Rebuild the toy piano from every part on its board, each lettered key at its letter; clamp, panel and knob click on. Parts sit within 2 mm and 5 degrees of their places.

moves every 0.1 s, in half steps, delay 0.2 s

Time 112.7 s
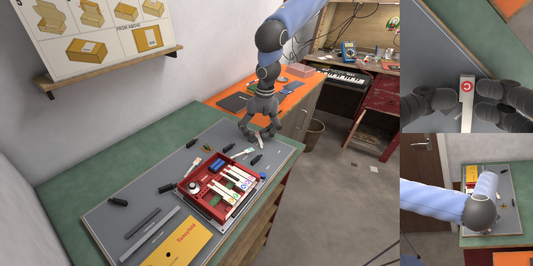C537 R550623409500600500600500499017t500479658i515519660m485519660e625490470

Rt500503500i500495500m500495500
Rt500499500i500499500m500499500
Rt500501499i500499499m500499499
Rt500502497i500498498m500498498
R501492496m500499499
R501480496t500504498i500497499m500497499
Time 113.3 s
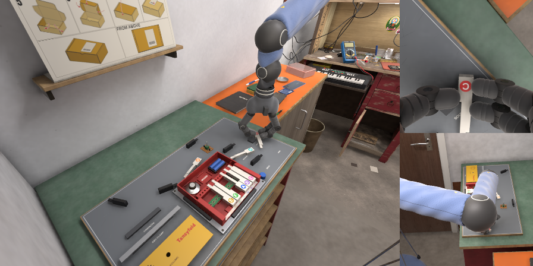C537 R550623409500600500600500499011t500481659i515515660m485515660e625490470

R496462489500508498500
R488444476502520498500e487474494
R477442455502534498500e461470481
R467454435503550496500e436476472
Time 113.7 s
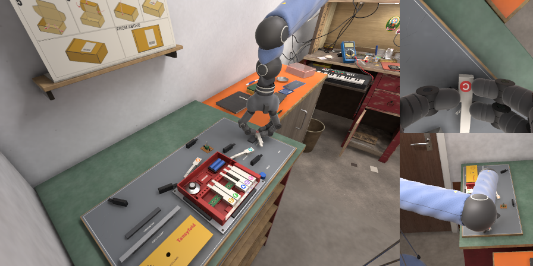C537 R549619408500600500600500497011t500481658i515515660m485515660e625488470

R456472419501564496500e414488460
R449486408501572496500
R450496404501576496500
R450498404501578496500
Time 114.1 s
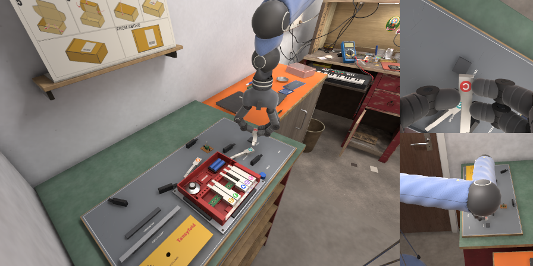C537 R542610396501600501593499463011t500481658i515515661m485515660e612483464

R449498401499580496500e417514451
R447498397496582497500e422514447
R444496394498584498500
R444496392498588498500
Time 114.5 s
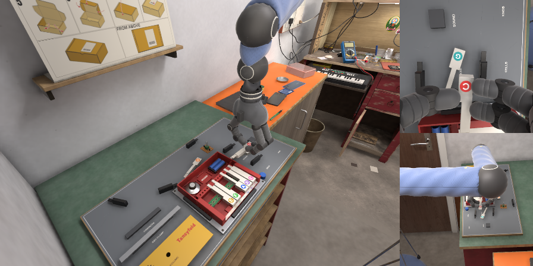C537 R531610376505600499558496419011t500481658i515515661m485515660e592485453

R442498392496590497500
R442498392496588499500e440534451
R444498392496586501500e442532447
R450498402496578501500e452530453
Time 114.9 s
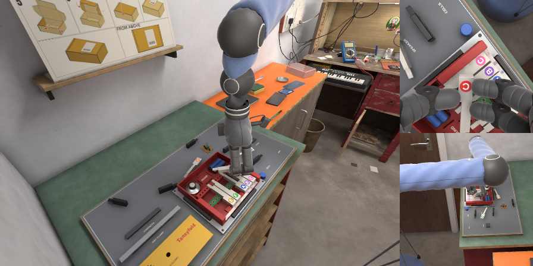C537 R519610354505600494498494400011t500481658i515515661m485515660e575490440

R458500417496568501500e462530461
R468500439498550502500
R479502458498534502500
R490504478498518502500
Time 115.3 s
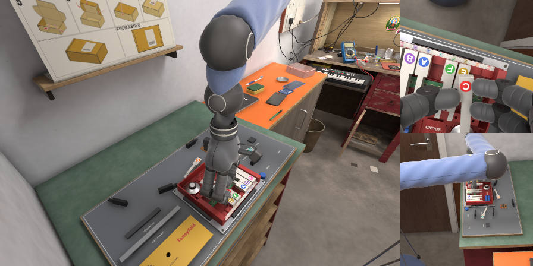C537 R507610333501599490444492417011t500481659i515515661m485515660e564495429

R497504491
hold
R502498498500500502500
hold
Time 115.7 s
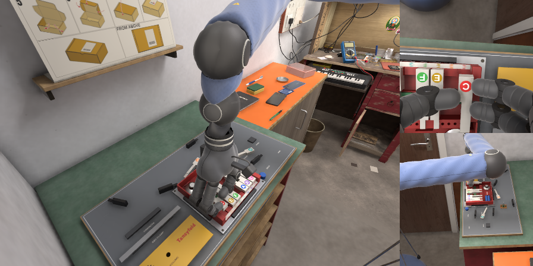C537 R504611328498599488432491428011t500481659i515515661m485515660e561498425

hold
R501498496
hold
hold
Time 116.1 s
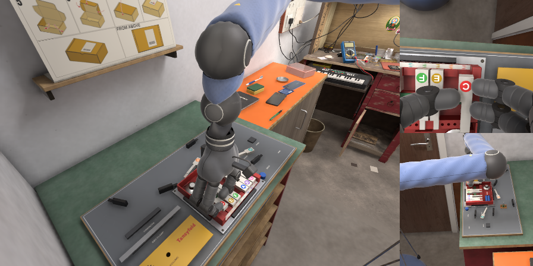C537 R504611328498599488432490428011t500481659i515515661m485515660e561498426

hold
R502498500
R502502500500502502500
R504506501
R504508499
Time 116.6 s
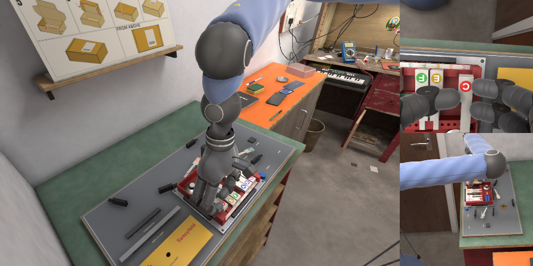C537 R504611328498599488432490428011t500481659i515515661m485515660e561498426

R503508496
R501508496
R500510498
R502510498
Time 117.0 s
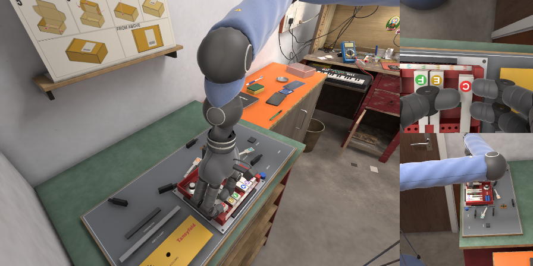C537 R505613328497599488431489428011t500481659i515515661m485515660e562500427

R502508498
R500506498
hold
hold
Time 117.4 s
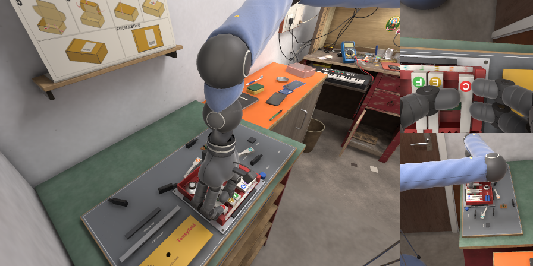C537 R505616328497599488431489428011t500481659i515515661m485515660e561501426

hold
Rt500502500
Rt500501500i500499500m500499500
Rt500499500i500501500m500501500
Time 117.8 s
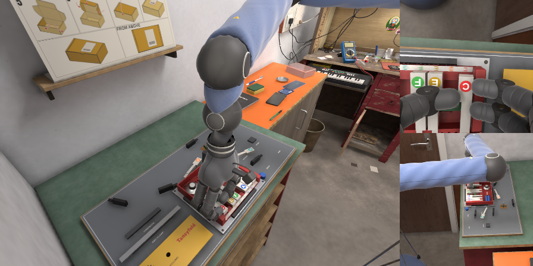C537 R504616328497599488431489428011t500481659i515515660m485515660e561502426

Rt500498499i500503500m500503500
Rt500497499i500504500m500504500
Rt500498500
hold
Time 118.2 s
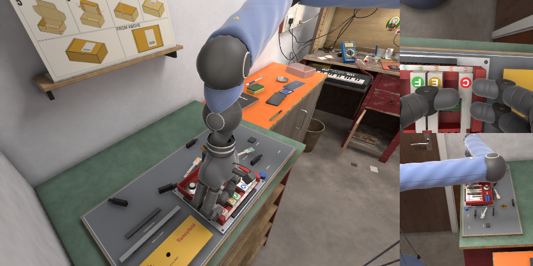C537 R504616328497599488431489428014t500480659i515516660m485516660e561502426

hold
Rm500501501
R502496498
R502492498m500501501
R503486496m500501500
R501480496t500501500i500501500
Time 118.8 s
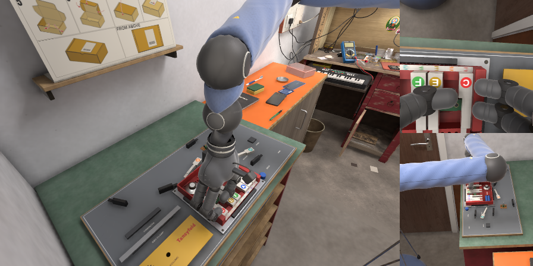C537 R505616328497599488431489428018t500478659i515518661m485518661e561502426

R500476498
R500476498e502482502
R502480498e500484498
R503486496e502494502
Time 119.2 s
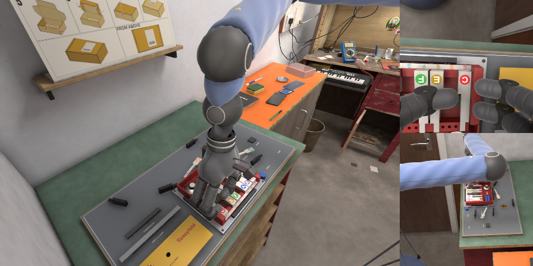C537 R504612328497599488431489428017t500479659i515519661m485519661e562500427

hold
R500496498
R500496498
hold
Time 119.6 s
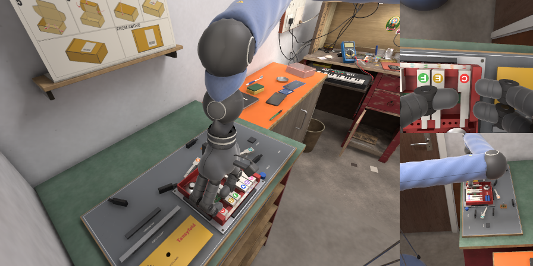C537 R505610328497599488431489428017t500479659i515519661m485519661e562498427

Rt500496500i500504500m500504500
R500492500t500488501i500512500m500512500
R499486504500504500500t500483504i500520507m500520507
R491478515502510500500t500481513i500524517m500524517
R485476530502518500500t500480516i500519515m500519515e510468510
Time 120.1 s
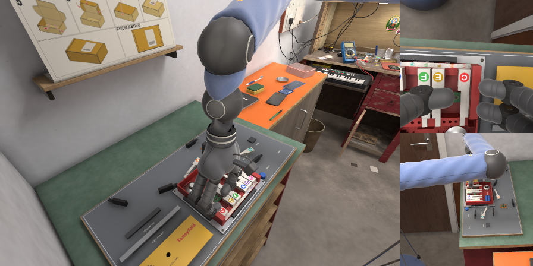C537 R504609328497599488431489428033t500471660i515527661m485527661e562497427

R471482550502530502500i500511508m500511508e519456520
R459490568502542502500e522474522
R453498583504550503500i500501501m500501501e525502529
R447498594504556503500e525510529
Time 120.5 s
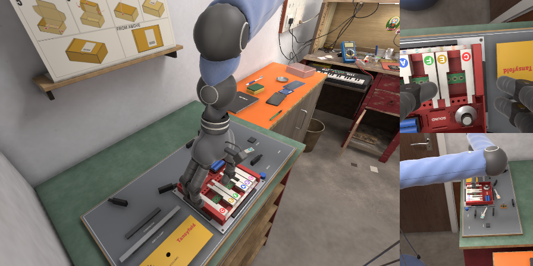C537 R500606337494599490420489441078t500449676i515550677m485550677e564491429

R442496597504558503500e522504524
R444498596506558503500
R448498584506552503500
R457502570506544503500
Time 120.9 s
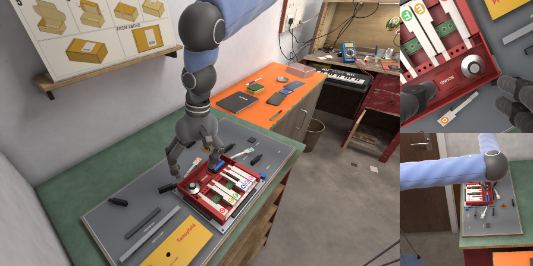C537 R488606357490599495403489478079t500448677i515550678m485550678e569491435

R470516552504534503500
R480528535504522503500
R491526517502510500500
R497516504502504500500
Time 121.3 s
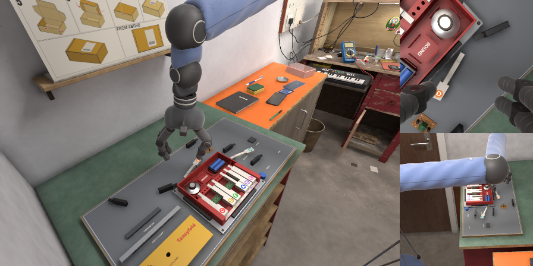C537 R480608372488599500401488507079t500448676i515550678m485550678e571493436

R500506498
hold
hold
R502498498
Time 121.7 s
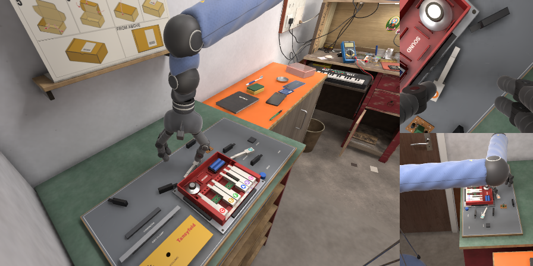C537 R479612373488599501401488510079t500448676i515550678m485550678e570496436

hold
hold
R501498496
hold
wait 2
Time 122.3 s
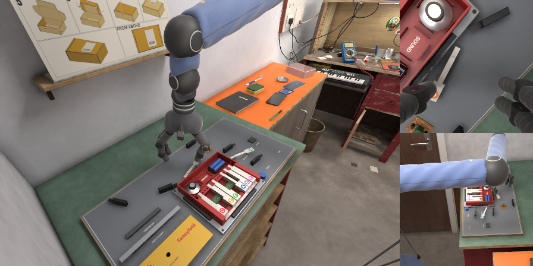C537 R479612373488599501401488510079t500448676i515550678m485550678e570496436

R502498498
R504502499
R504508499
R502510498e500502500
R500508498e496506497
R500506498e496508497
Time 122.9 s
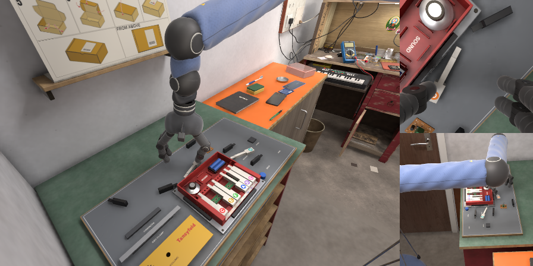C537 R479614374488599501401488510079t500448676i515550678m485550678e570497436

R500506498
R503512496
R501508496
R500506498
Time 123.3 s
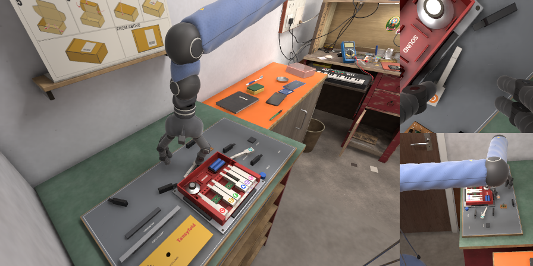C537 R479616374488599501401488510079t500448676i515550678m485550678e570497436

R500496498
hold
Rt500499501
hold
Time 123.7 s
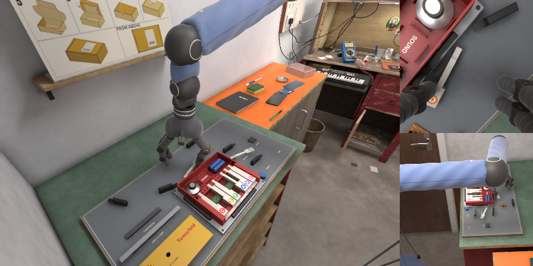C537 R479616374489599501401488510080t500448676i515550678m485550678e570498435

hold
hold
R496498501
R489498506
R482500509
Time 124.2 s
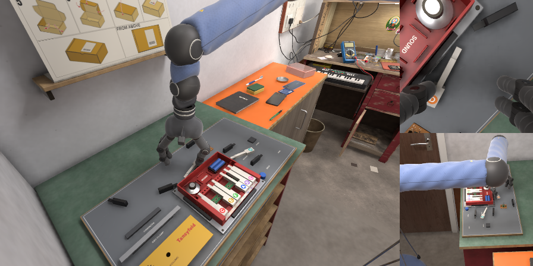C537 R479616374488599501401488510080t500448677i515550678m485550678e570498436

R480500511t500501499
R476498512t500502499
R473500514t500503500
R473498514t500503500
